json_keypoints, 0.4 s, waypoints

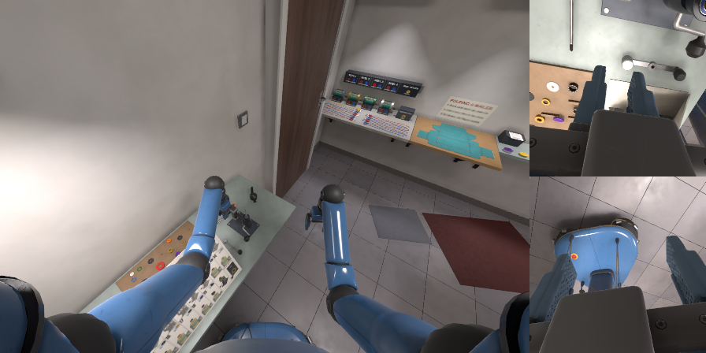R 507 -224 234, 0 0 -100, 0 -100 0, 94. L 593 217 176, 0 0 -100, -57 -82 0, 25. Base. Camera 110 2 962, 69 2 -72, 2 -100 0
{"right": {"points": [507.3, -224.2, 353.7, 507.3, -167.2, 233.7, 507.3, -281.2, 233.7]}, "left": {"points": [593.0, 216.8, 296.5, 580.0, 198.3, 176.5, 605.7, 235.5, 176.5]}, "base": [0.0, 0.0, 0.000]}

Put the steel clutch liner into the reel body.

{"right": {"points": [507.7, -224.3, 353.2, 507.7, -167.3, 233.2, 507.7, -281.3, 233.2]}, "left": {"points": [593.4, 216.4, 296.3, 580.4, 198.0, 176.3, 606.1, 235.2, 176.4]}, "base": [-7.7, 12.4, 0.000]}
